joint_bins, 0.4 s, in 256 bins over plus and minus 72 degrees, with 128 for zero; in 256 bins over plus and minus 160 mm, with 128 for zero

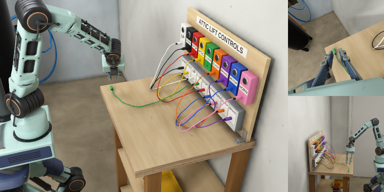R joints 50 16 63 125 35 38 -95, 424 212 100, 12 60 -79, 98 -19 0, 25. Torso joints 268. Base. Camera 159 -1032 823, 27 79 -55, 95 -32 0

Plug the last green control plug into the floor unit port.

120 137 126 134 126 114 127 46 128 128 128 128
